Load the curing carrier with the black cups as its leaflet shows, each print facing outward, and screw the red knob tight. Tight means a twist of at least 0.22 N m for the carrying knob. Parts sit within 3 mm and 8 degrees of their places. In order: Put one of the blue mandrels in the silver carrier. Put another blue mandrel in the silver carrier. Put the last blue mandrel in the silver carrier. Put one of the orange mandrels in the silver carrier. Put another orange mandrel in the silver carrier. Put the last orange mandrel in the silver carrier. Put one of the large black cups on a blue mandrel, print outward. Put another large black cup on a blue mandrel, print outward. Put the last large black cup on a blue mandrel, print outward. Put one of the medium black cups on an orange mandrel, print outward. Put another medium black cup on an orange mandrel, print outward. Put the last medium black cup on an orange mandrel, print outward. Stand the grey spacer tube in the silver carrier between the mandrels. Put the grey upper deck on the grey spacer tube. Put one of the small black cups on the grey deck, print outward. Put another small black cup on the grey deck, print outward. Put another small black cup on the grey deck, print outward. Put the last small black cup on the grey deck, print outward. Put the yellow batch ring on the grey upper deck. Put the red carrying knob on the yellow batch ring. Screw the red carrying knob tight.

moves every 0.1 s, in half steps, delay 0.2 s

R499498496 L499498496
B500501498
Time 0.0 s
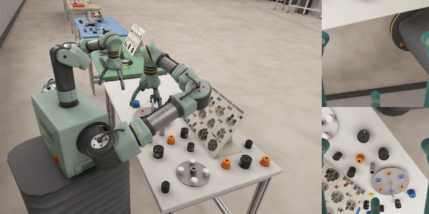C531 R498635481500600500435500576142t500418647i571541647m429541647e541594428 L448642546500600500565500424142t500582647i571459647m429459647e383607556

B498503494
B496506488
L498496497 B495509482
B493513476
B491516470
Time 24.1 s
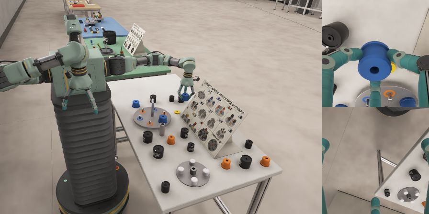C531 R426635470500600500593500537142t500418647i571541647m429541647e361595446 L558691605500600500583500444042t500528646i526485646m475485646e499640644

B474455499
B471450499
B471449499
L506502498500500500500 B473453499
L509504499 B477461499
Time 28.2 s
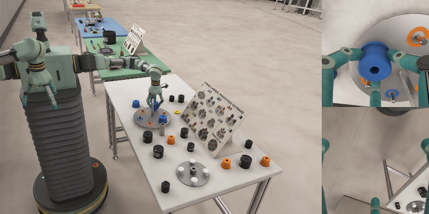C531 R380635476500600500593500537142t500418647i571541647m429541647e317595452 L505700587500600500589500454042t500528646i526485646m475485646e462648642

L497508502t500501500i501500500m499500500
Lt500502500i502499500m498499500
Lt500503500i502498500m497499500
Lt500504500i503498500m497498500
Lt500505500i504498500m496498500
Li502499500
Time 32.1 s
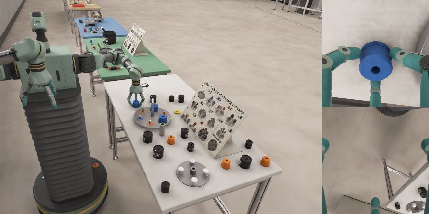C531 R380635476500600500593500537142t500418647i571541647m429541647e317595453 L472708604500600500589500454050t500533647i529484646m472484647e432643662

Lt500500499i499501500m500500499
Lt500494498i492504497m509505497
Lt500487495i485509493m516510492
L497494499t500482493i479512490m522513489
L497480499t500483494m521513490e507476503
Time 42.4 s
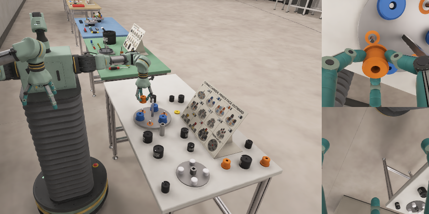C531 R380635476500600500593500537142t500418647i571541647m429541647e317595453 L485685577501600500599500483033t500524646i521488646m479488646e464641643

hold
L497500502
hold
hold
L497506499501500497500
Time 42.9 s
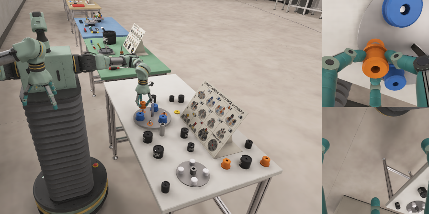C531 R380635476500600500593500537142t500418647i571541647m429541647e317595452 L485695579500600500599500483033t500524646i521488646m479488646e461645644

L497514499499500496500i481513490
L497514499
L498510501501500497500
L497516502
L497524502
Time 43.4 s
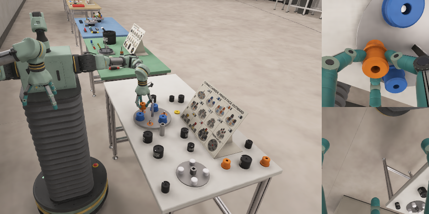C531 R380635476500600500593500537142t500418647i571541647m429541647e317595452 L485697579502600500599498483033t500525646i521488646m480488646e460646644

L497530502
L498530501t500488495i485509493m513508494
L498520501t500496498i495503498m505503498
Lt500501500i501500500m499500500
Lt500502500i502499500m498499500
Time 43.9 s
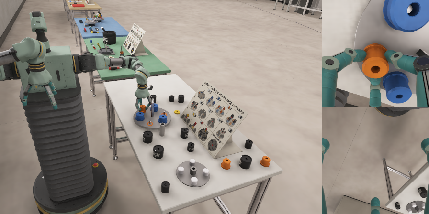C531 R380635476500600500593500537142t500418647i571541647m429541647e317595452 L485703579502600501599498483033t500525646i521488646m480488646e460648644

Lt500503500i503499500m497498500
Lt500504500i503498500m497498500
Lt500504500i504498500m496498500
hold
hold
hold
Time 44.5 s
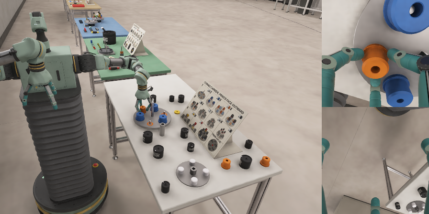C531 R380635476500600500593500537142t500418647i571541647m429541647e317595452 L485704579502600501599498483043t500530646i526486647m475486646e459648644

Li500499500
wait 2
L498480501
L498460501t500503500i502499500m497498500e506492498
L497434499
L499416498498502501500t500502500
L501396494499506503500
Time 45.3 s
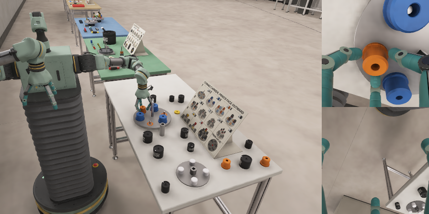C531 R380635476500600500593500537142t500418647i571541647m429541647e317595452 L485702579502600501599498483047t500532646i527484647m473485646e460647644

L505384489499512503500e534448479
L515378475499522503500e546440465
L526382457499532503500e558438450
L545410428499542503500e574442421
L562446401501548502500e583456399
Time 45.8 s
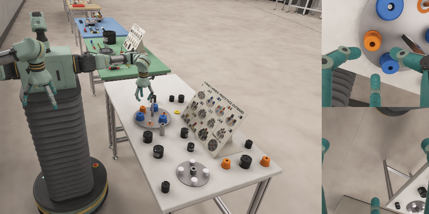C531 R380635476500600500593500537142t500418647i571541647m429541647e317595452 L487680577501600500597499477052t500534646i529483647m471483646e465638642

L575484380501552502500
L581506371500554500500
L581518368499554498500
L582522370499554498500
L584522369499554498500
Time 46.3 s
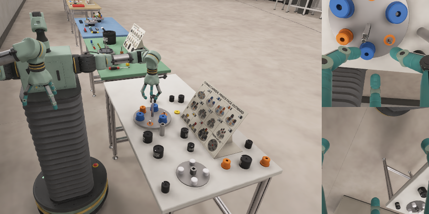C531 R381635476500600500593500537142t500418647i571541647m429541647e317595452 L501669555499600500583501444052t500534646i529483647m471483646e482628620

L584522369499554498500
L584524369498552497500
L583524371499546496500
L581522378499536496500
L572518389499524496500
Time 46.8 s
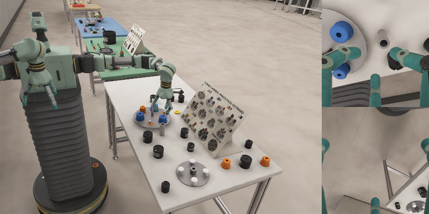C531 R380635476500600500593500537142t500418647i571541647m429541647e317595452 L520674526498600500553501415052t500534646i529483647m471483646e492625589

L555512415498514497500
L538508442
L519502472
hold
L501496502
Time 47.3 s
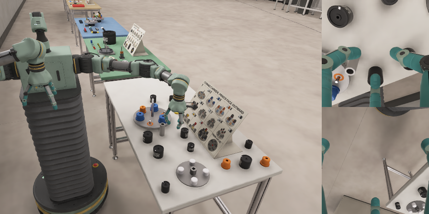C531 R380635476500600500593500537142t500418647i571541647m429541647e317594452 L535679502498600500536501407052t500534646i529483647m471483646e491624558

hold
hold
hold
B504503500
B512509500
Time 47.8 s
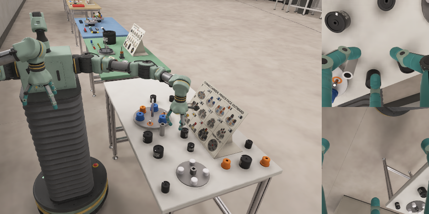C531 R380635476500600500593500537142t500418647i571541647m429541647e317594453 L536679501499600500536500407052t500534646i529483647m471483646e490624556

B521517500
B529523499
B537528499
B542532499
B546536499
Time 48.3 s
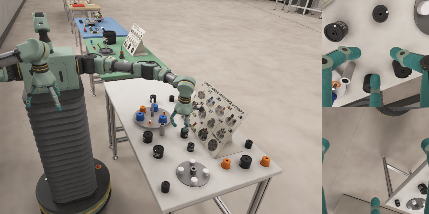C531 R388635471500600500593500537142t500418647i571541647m429541647e326595447 L544678496500600499536500407052t500534646i529483647m471483646e499625549

B549538499
B550539499
B549538499
B547537499
B544534500
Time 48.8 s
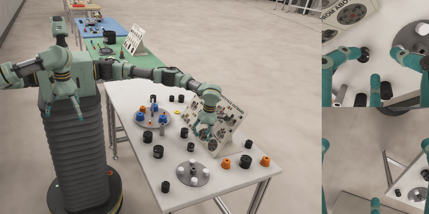C531 R416635454500600500593500536142t500418647i571541647m429541647e353594431 L572679479499600500536500407052t500534646i529483647m471483646e526624533

B539530499
B532525499
B524519500
B516512500
B507506500
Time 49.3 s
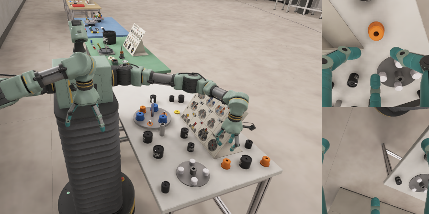C531 R441635439500600500593500536142t500418647i571541647m429541647e376594417 L597680463499600500535500406052t500534646i529483647m471483646e551624519

hold
hold
hold
hold
hold
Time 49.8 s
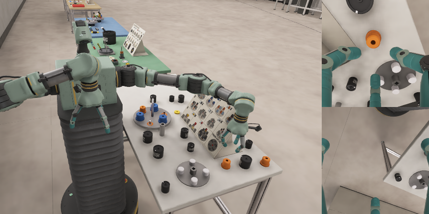C531 R444635438500600500593500536142t500418647i571541647m429541647e380594414 L600679462500600500536500407052t500534646i529483647m471483646e556624517

hold
hold
hold
hold
hold
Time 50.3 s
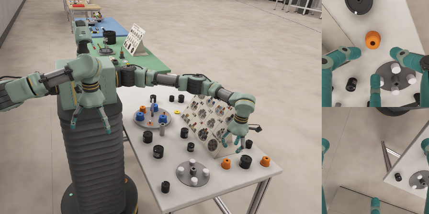C531 R445635437500600500593500536142t500418647i571541647m429541647e381595414 L601680461499600500536500407052t500534646i529483647m471483646e555624516

hold
L491518508
L488540514
L486574515
L491598508
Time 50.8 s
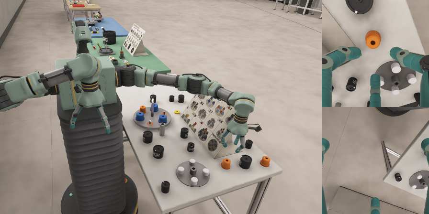C531 R445635437500600500593500536142t500418647i571541647m429541647e381594414 L601680461500600500535500407052t500534646i529483647m471483646e556625517

L495610503
L497606502t500498500i498501500m502501500
L496582501t500496499i495503499m504502499
L496554501t500497500i497502500m502501500
L497526502t500496500i496502500m503502500
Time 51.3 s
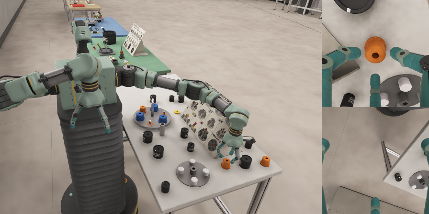C531 R445635437500600500593500536142t500418647i571541647m429541647e381595414 L599701463499600500536500407051t500534646i529483647m471483646e556635519

Lt500496501i497502501m502502501
Lt500496500i496502500m503502501
L497496502t500495500i496503500m503502500
Lt500495500i495503500m504502500
Lt500495500m504502500
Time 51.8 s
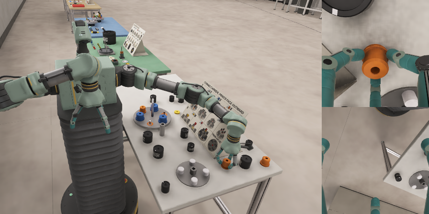C531 R445635437500600500593500536142t500418647i571541647m429541647e381594414 L599709463499600500536500407040t500527647i523486647m475486646e555639518

Lt500498499i496502498m503502499
Lt500492496i489507494m511506495
Lt500486493i481511490m518511491
L497492502t500483493i480512489m520511490
L496478501t500484493
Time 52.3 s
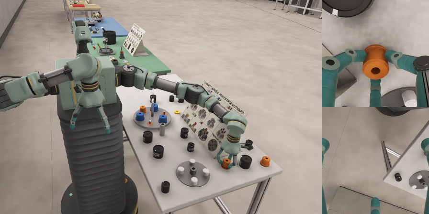C531 R445635437500600500593500536142t500418647i571541647m429541647e381595414 L599709463499600500536500407034t500525646i520488646m477487646e555639518

L496458501t500489496i487508494m514508494
L496436501
L495420503
L491400508
L480386516
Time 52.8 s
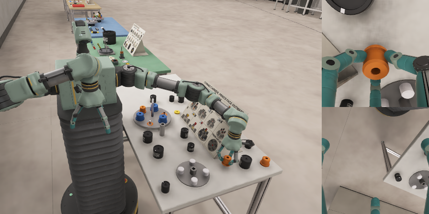C531 R445635437500600500593500536142t500418647i571541647m429541647e381595414 L599702463500600500536500407033t500524646i520488646m477487646e556636519

L456386535502498499500
L430402556
L408442581t500487495i485510493m516509493
L396478596500498500500t500485494i482511491m519511491
L395504615t500484493i481512490m520511490
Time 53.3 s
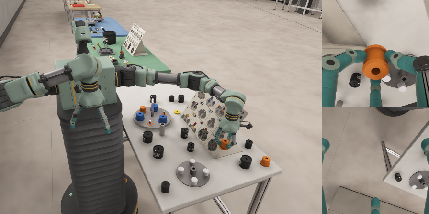C531 R445635437500600500593500536142t500418647i571541647m429541647e381594414 L591679469501600500536500407033t500524646i520488646m477487646e558626530

L398516627499496503500
L405520639
L411520645
L417520650501498502500
L421520652501496502500e432494644
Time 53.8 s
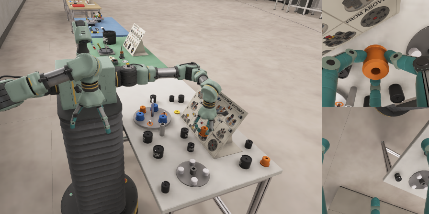C531 R445635437500600500593500536142t500418647i571541647m429541647e381595414 L570681496501600499538499408033t500524646i520488646m478487646e555626562

L424520653e417494643
L425520652501496502500e403496641
L428520652e388494634
L428520652501498502500m519512490e374492624
L433518646501498502500t500486494i483511491m517511491e365490614
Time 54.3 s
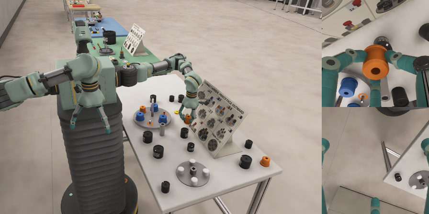C531 R445635437500600500593500536142t500418647i571541647m429541647e381595414 L553686529501600500540500408033t500524646i520488646m478487646e538625595

L438516638t500489496i487508494m513509494e362490596
L451512612
L464508581
L479504546
hold
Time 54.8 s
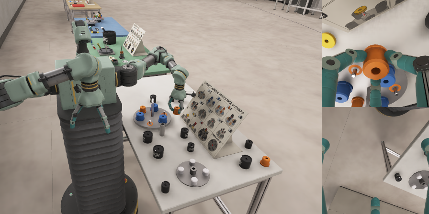C531 R445635437500600500593500536142t500418647i571541647m429541647e381595414 L540690559500600500541500409033t500524646i520488646m478488646e508623619

hold
hold
hold
hold
B494496500
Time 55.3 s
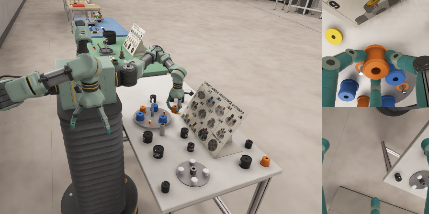C531 R445635437500600500593500536142t500418647i571541647m429541647e381595414 L538691563500600500541500409033t500524646i520488646m478488646e502622622

B483487500
B472479500
B466475501
B469477501
B479484500
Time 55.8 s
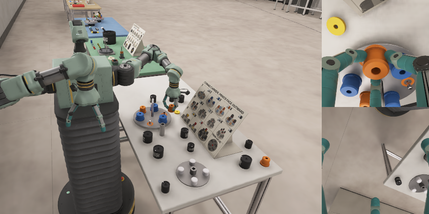C531 R437635442500600501593500536142t500418647i571541647m429541647e374595418 L530691568500600501541501409033t500524646i520488646m478488646e494622627

hold
hold
hold
hold
hold
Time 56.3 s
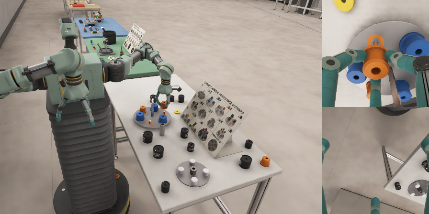C531 R429635447500600500593500536142t500418647i571541647m429541647e365595425 L522691573500600500541500409033t500524646i520488646m478488646e486622633

hold
hold
hold
hold
hold
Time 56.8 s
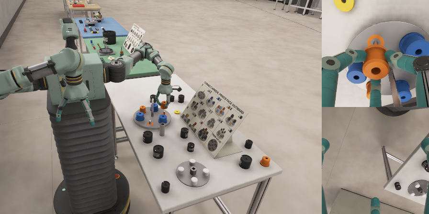C531 R427635448500600500593500536142t500418647i571541647m429541647e364595425 L521691574500600500541500409033t500524646i520488646m478488646e485622633

hold
hold
L493510505497500499500
L495526506494500499500
L497536507
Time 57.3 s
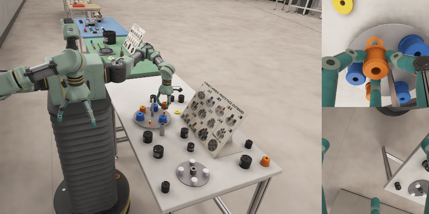C531 R429635448500600500593500536142t500418647i571541647m429541647e365595425 L522691573500600500541500409033t500524646i520488646m478488646e485622633

L498538504
L498536501
R498498501 L498534501t500488495i488509494m513509494
L496530501e505522497
L496528501t500490496i490507495m510507495e505524497
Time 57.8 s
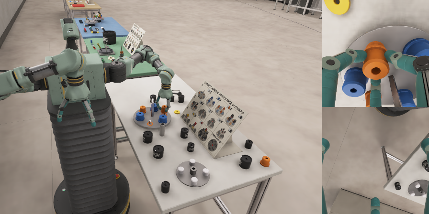C531 R429635448500600500593500536142t500418647i571541647m429541647e365595425 L522700574500600498541498409033t500524646i520488646m478488646e484626633

L496518501t500497499i496502499m504502499
Lt500501500i500499500m499500500
Lt500502500i501499500m498499500
Lt500503500i502498500m497498500
Lt500504500i503498500m496498500
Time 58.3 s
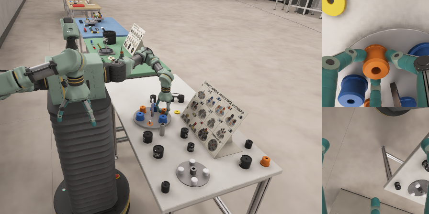C531 R429635448500600500593500536142t500418647i571541647m429541647e365595424 L522704574500600498541498409036t500526647i522488647m477487646e485629633

Lt500504500i505496500
Li504497500
Lm499499500
hold
hold
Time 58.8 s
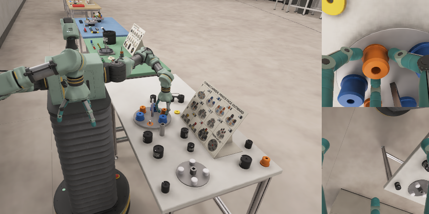C531 R429635448500600500593500536142t500418647i571541647m429541647e365595424 L521704574500600498541498409047t500531647i527484647m473485646e485630633

hold
L498480501
L498464501t500503500i502499500m498499500
L501446497
L505440487502500499500
L520438459503500501500e555478474
L537442430e587486457
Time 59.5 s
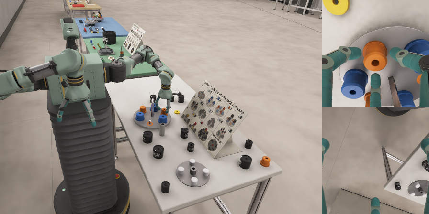C531 R429635448500600500593500536142t500418647i571541647m429541647e365595424 L522698573500600498541498409051t500534647i529483647m471484646e484627633

L551446409e612494434
L554452402503500501500e616492425
L544462416e594494435
L529476441e565498450
L514484468
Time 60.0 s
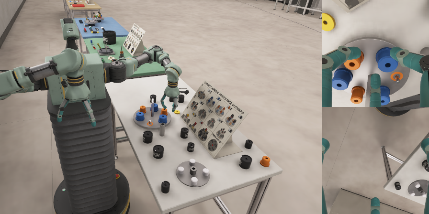C531 R429635448500600500593500536142t500418647i571541647m429541647e365594425 L532687557500600500541500409052t500534647i529483647m471483646e502623624

hold
hold
hold
hold
hold
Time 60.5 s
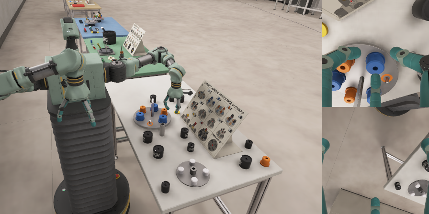C531 R429635448500600500593500536142t500418647i571541647m429541647e365595424 L535684551500600500541500409052t500534647i529483647m471483646e511622617

B504500500
B511501500
B518502500
L501498494 B526503500
B533504500
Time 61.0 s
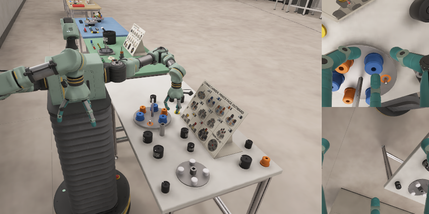C531 R429635446500600500593500536142t500418647i571541647m429541647e366595423 L536684549500600500541500409052t500534647i529483647m471483646e512622615

B540505500
B545506500
B549506500
B553506500
B556506500
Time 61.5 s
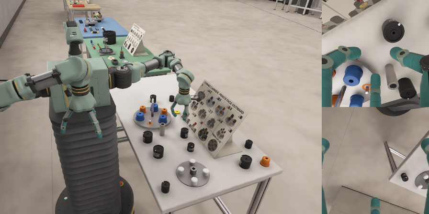C531 R440635427500600500593500536142t500418647i571541647m429541647e375595406 L546684530500600500541500409052t500534647i529483647m471483646e521622598

B558507500
B559507500
B560507500
B558507500
B556507500
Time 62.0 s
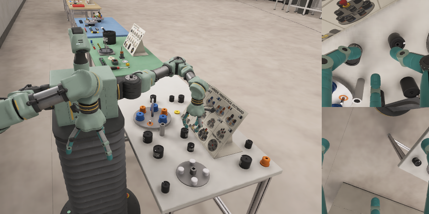C531 R454635399500600500593500536142t500418647i571541647m429541647e389595379 L560684502500600500541500409052t500534647i529483647m471483646e535622571

B552506499
B548505499
B543505500
B538505500
B531504500
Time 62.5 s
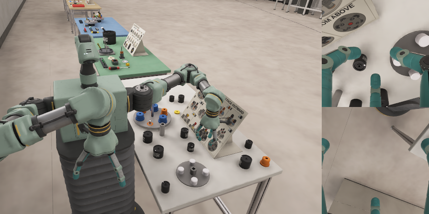C531 R468635374500600500593500536142t500418647i571541647m429541647e403594353 L574684477500600501541500409052t500534647i529483647m471483646e548622545

B524503500
B516502500
B509501500
hold
hold
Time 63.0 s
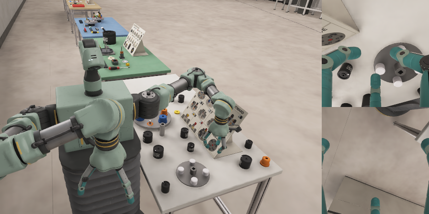C531 R475635361500600500593500536142t500418647i571541647m429541647e410594339 L581685465500600501541501409052t500534647i529483647m471483646e556622532

hold
hold
hold
hold
hold
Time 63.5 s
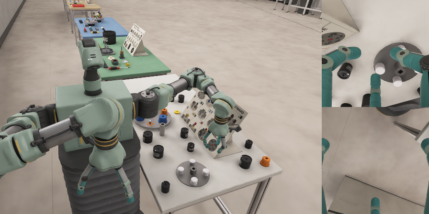C531 R474635362500600500593500536142t500418647i571541647m429541647e411594339 L580684465500600500541500409052t500534647i529483647m471483646e556622531

hold
L513500498
L536504492
L572510484
L601516481
